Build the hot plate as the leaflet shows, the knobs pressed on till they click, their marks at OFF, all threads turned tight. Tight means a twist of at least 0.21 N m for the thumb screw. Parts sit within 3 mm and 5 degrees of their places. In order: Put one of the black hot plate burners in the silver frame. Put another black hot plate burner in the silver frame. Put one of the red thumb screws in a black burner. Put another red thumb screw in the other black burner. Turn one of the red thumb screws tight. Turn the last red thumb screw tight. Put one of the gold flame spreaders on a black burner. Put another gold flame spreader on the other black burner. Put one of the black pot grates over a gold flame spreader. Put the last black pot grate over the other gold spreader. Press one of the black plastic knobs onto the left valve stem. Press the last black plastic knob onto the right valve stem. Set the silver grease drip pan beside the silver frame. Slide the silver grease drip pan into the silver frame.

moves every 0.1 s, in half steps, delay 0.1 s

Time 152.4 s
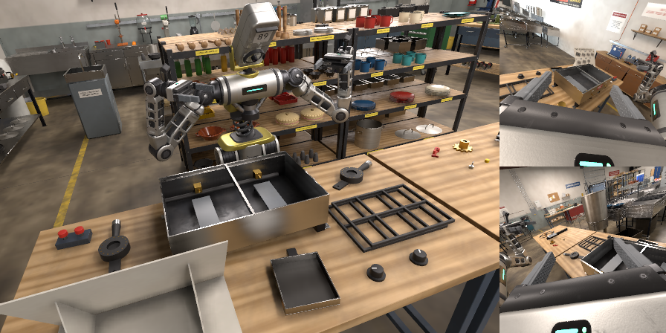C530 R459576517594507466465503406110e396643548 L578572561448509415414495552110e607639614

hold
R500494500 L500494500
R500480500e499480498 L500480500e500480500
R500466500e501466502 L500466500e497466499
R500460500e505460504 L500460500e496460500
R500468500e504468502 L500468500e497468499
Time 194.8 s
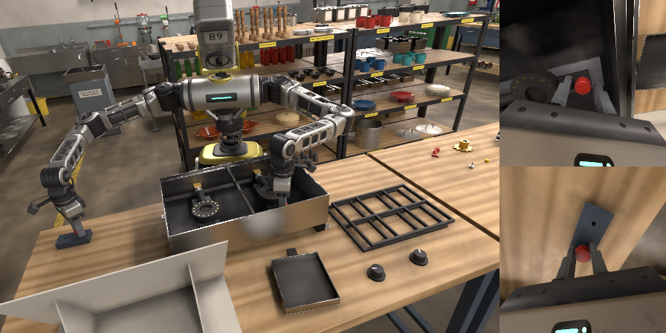C530 R349665443500600500425500566026e349598514 L518650441500600500484500401028e571598490

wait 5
L501500497
hold
hold
R503466501 L501502497500544500500
R510432501500492500500 L501502497500586500500
R538420504500460500500 L501500497498604501500
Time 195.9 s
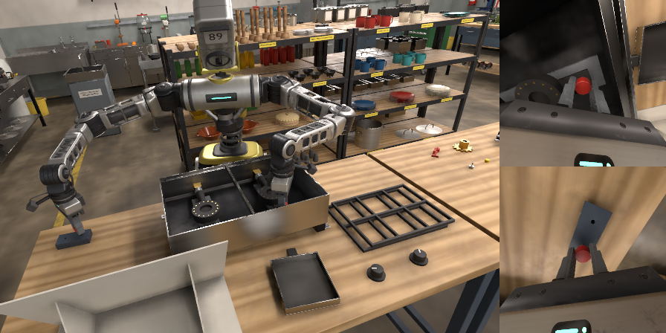C530 R350660443500600500425500566026e348598514 L518650441500600501463500407026e571598490

R572428509502428499500 L501500497498606501500
R593436513502412499500 L501500497498606501500
R600440513502408499500 L500500496498606501500
R603444514502408499500 L500500496498606501500
R603446514502408499500 L500500496498604501500
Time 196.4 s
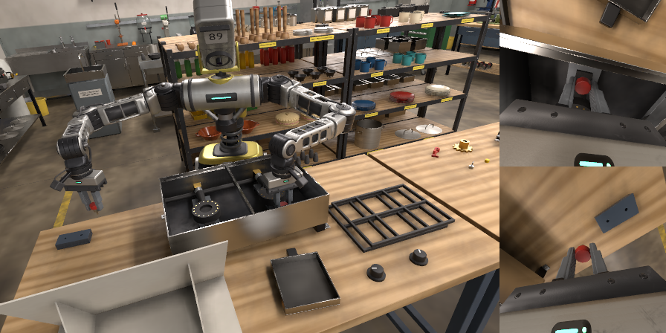C530 R371642446500600500400500501026e348593515 L518650441500600501403500477026e572597489

R603446514500410500500 L498500497498604501500e502486499
R603446514500410500500 L497500495498606501500
R603448511502410499500 L497500495498606501500
R606454507502408499500e538484443 L497500495499606503500
R608464499502408499500e546470438 L495500496499606503500
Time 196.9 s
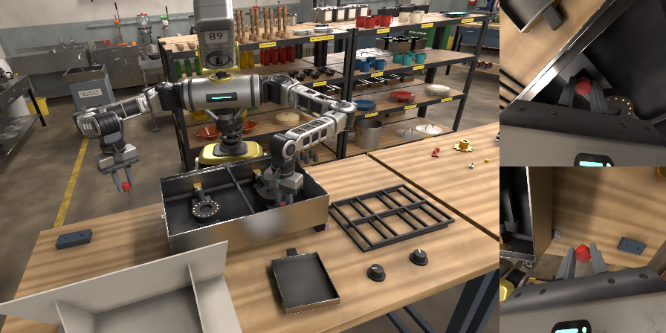C530 R399627450500600500433499426026e353591505 L519650441501600500426500567026e572595489

R612474491502410499500e554468436 L495500496499606503500
R612490479501410497500e566468435 L495500496499606503500e500498500
R610506469499408498500e576482433 L494500499499606503500
R605520456500410500500e582498442 L494500499501606502500
R600534452500410500500 L494500499501608502500
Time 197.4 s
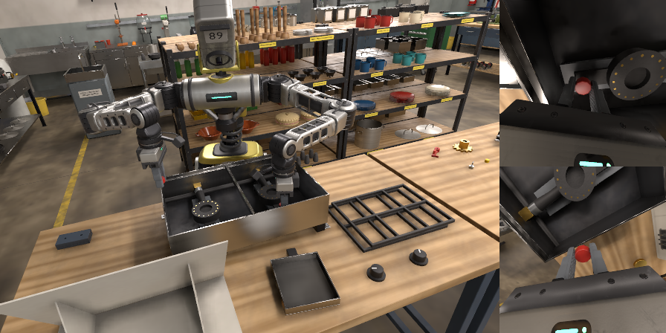C530 R429624445500600500513500401026e369584487 L519650441500600500513500599026e572593489

R593544444499408498500 L494500499501608502500
R588550440499408498500 L496500500501606502500
R585554440499408498500 L496500500501606502500
R583554441499410498500 L496500500500606500500
R573548447499422498500 L496500500500606500500
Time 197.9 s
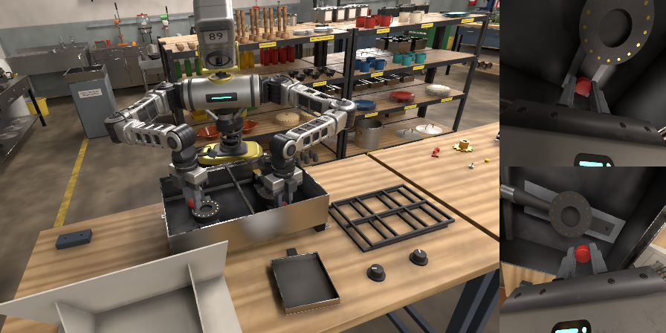C530 R454636430500600501583501444026e395587475 L519650441500600500589500545026e572593489

R558540457497436499500 L497500502500606500500
R534524474497462499500 L497500502500606500500
L498500501500598500500
L498500501500562500500
L498500501500524500516
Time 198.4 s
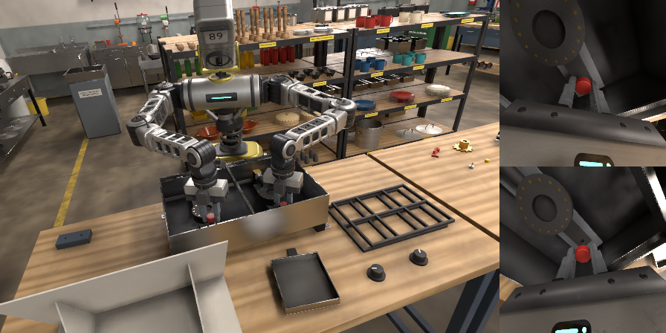C530 R464643423500600500598500480026e412590472 L518650441500600500590500456026e572592489

hold
R499500498500500500500
hold
R500500500 L500500500500492500500
L500500500500452500500e499494498
L500500500502410499500
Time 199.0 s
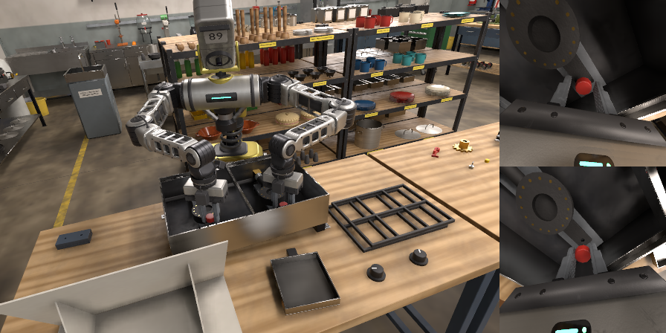C530 R464643422500600500598500480026e412590472 L518650441500600500589500454042e572592489

L500498500500392500500
L500500500501388502500
L501500502501386502500
L500500500500386500500
L500500500500388500500
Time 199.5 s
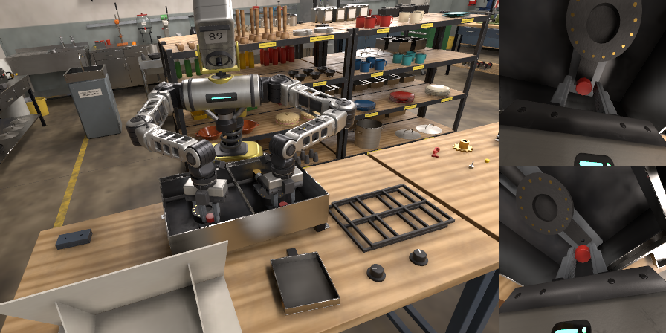C530 R464643422500600500598500480026e412590472 L518650441499600500589500545042e572593489

L500500500500388500500
L500500500500388500500
L500500500500388500500
L500500500500386500500e499496498
L500500500500386500500
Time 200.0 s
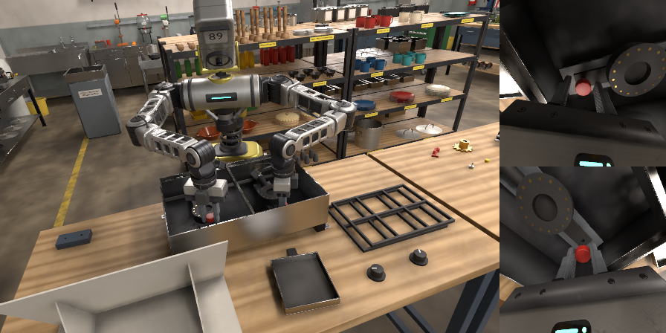C530 R464643422500600500598500480026e412590472 L518650441500600500506500600042e572594489

L500500500500388500500
L500502500500388500500
L500500500500388500500
L500500500500386500500
L500500500500386500500
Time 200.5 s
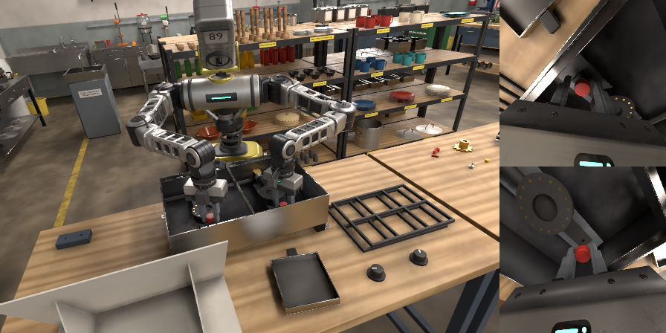C530 R464643422500600500598500480026e412590472 L518650441500600500417500555042e572595489

L500500500500388500500
L500500500500388500500
L500500500500388500500
L500500500500388500500
L500500500500386500500e500500500
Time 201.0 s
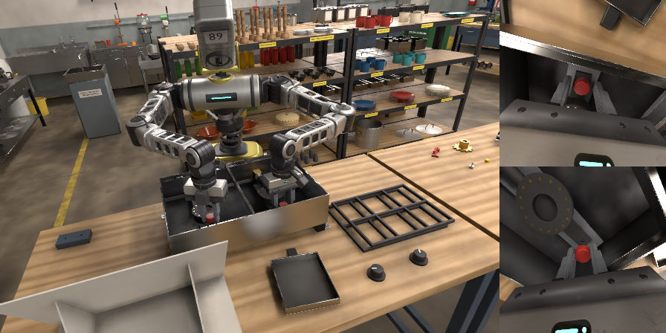C530 R464643422500600500598500480026e412590472 L518650441500600500411500455042e572597489

L500500500500386500500
L500500500500388500500
L500500500500388500500
L500500500500394500500
L500500500501434502500
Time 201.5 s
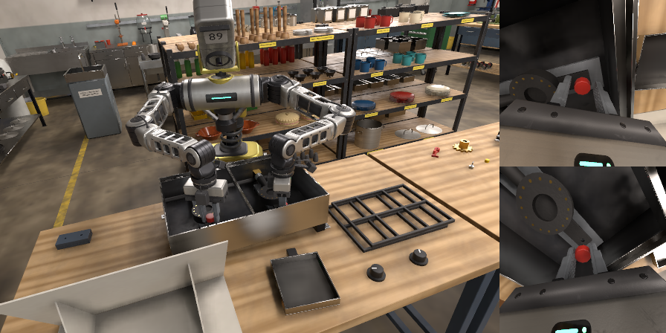C530 R464643422500600500598500480026e412590472 L518650441500600500494500400042e571598490

L500500500501476502460
L500500500500496500460
L500500500500500500472
hold
hold
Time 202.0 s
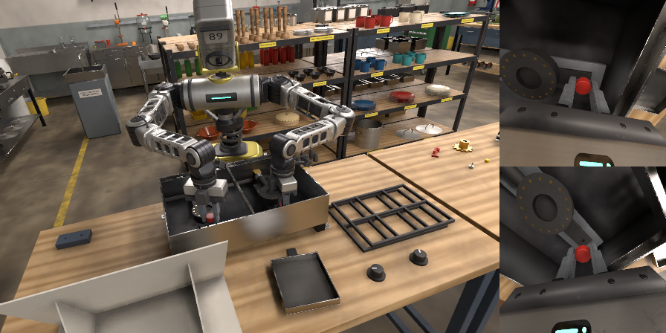C530 R464643423500600500598500480026e412590472 L518650441499600500524500403026e571599490

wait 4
R501514502 L500500500499546498500
R500528504 L500500500499594498500
R499530503 L499500498500612500500
R500522500 L499500498500612500500
R500518500 L501500497498612501500
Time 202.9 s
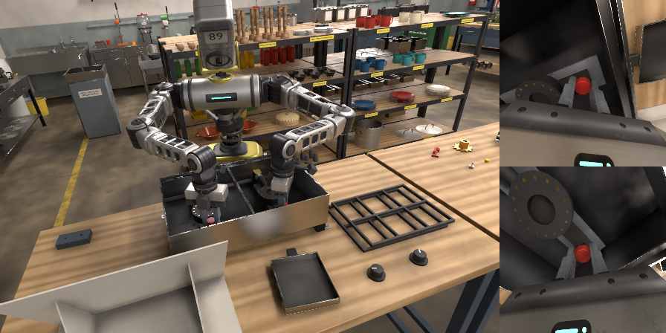C530 R464648423500600500598500480026e411592472 L518650441500600500461500408026e571598490

R500516500 L501500497498614501500
R499510498 L501500497498614501500e502486499
L498500497498612501500
L498500497498612501500
L498500497498614501500
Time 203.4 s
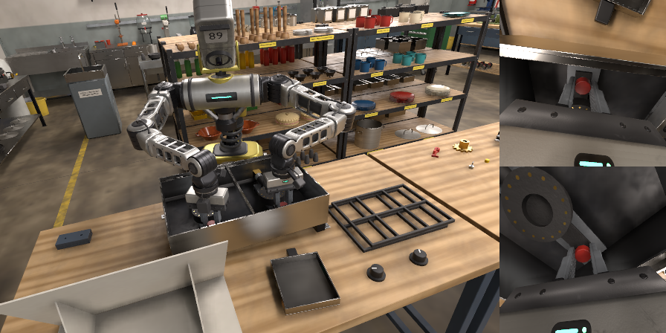C530 R464650423500600500598500480026e411593472 L519650441500600501401500488026e572596489

L498500497498614501500
L498500497498614501500
L498500497498614501500
L496500498499612503500
L496500498501612502500
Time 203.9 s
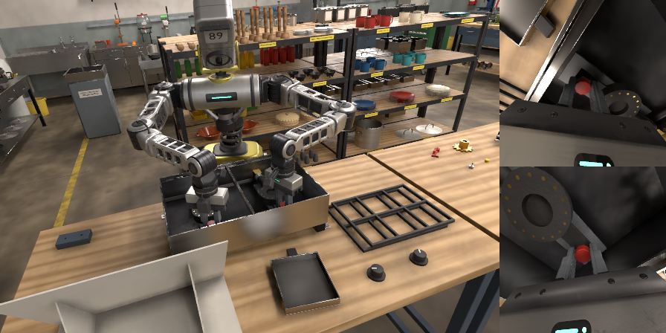C530 R464650423500600500598500480026e411593472 L519650441500600500440500580026e572595489

L496500498500614500500
L496500498501614502500
L494500499501614502500
L494500499501614502500
L494500499501614502500
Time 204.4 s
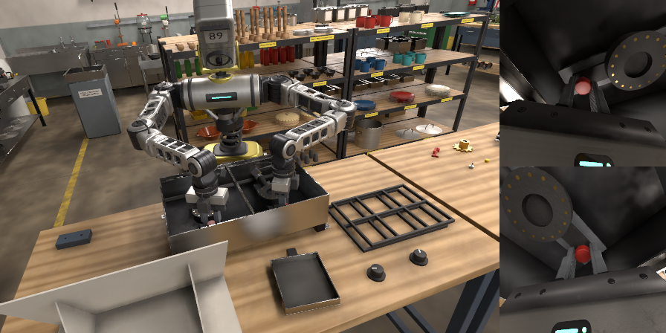C530 R464650423500600500598500480026e411593472 L519650441501600500540500592026e572594489

L496500500501612502500
L496500500501612502500e498488497
L496500500500614500500
L496500500500614500500
L498500501501614502500
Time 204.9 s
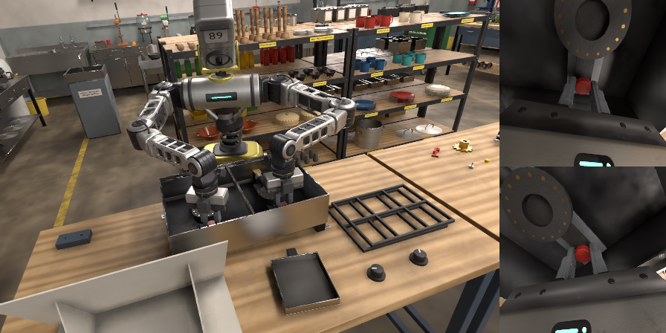C530 R464650423500600500598500480026e411593473 L519651441500600500599500512026e572592489

L498498501500606500500
L498498501500566500500
L498498501500524500516
hold
hold
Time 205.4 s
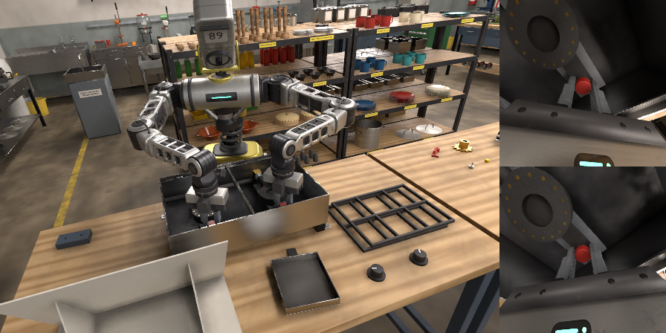C530 R464650423500600500598500480026e411593473 L518650441500600499588500452042e572592489

hold
L500502500502492499500
L500502500501454502500
L500502500501412502500
L502500499500392500500
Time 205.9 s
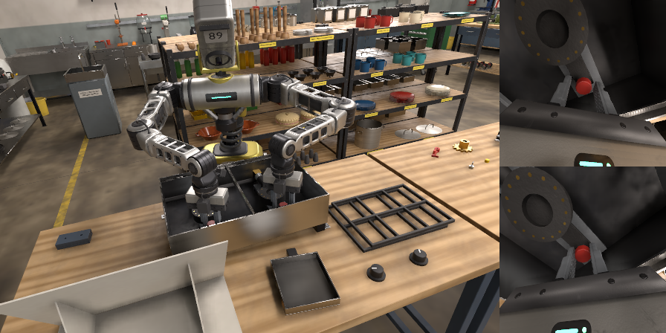C530 R464650423500600500598500480026e412593473 L518650441499600500597501474042e572592489

L501500497500388500500
L499500498500386500500
L500502500502386499500
L500500500500388500500e499498498
L500500500500388500500
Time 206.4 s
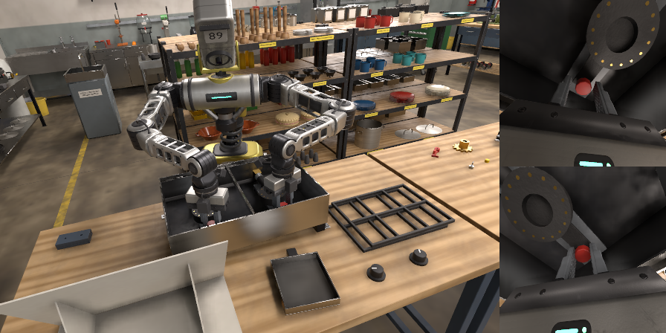C530 R464650423500600500598500480026e412593472 L518651441500600500571500570042e572593489

L500500500500388500500
L500502500500386500500
L499500498500386500500
L499500498500388500500
L500500500500388500500
